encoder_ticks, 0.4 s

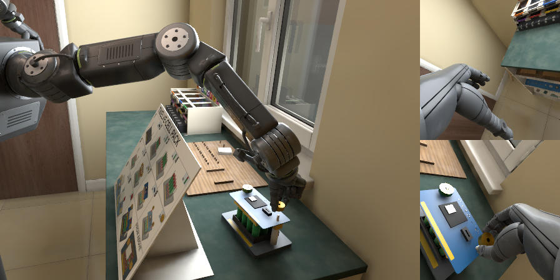R joints 140 66 90 67 -92 -70 -115, 114 -760 121, -1 1 -100, 92 -40 -1, 20, tips 13 23 104, 20 55 105, 5 56 105, -8 35 48, -18 34 43. L joints -11 129 31 126 99 -57 59, 446 227 348, 0 0 -100, -100 0 0, 81, tips 13 10 103, 18 -89 104, 3 -90 105, -11 -90 102, -24 -88 86. Torso joints 702. Base. Camera -478 -746 500, 90 24 -38, 28 -96 6
3636,2797,3076,2814,1002,1255,738,20,13,23,104,20,55,105,5,56,105,-8,35,48,-18,34,43,1920,3519,2403,3480,3170,1402,2722,81,13,10,103,18,-89,104,3,-90,105,-11,-90,102,-24,-88,86,702,0,0,2048

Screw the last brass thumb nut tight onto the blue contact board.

3636,2807,3073,2803,1009,1259,740,5,14,37,101,19,48,104,5,49,102,-8,34,48,-18,34,43,1921,3519,2403,3481,3170,1401,2723,81,13,10,103,18,-89,104,3,-90,105,-11,-90,102,-24,-88,86,702,0,0,2048
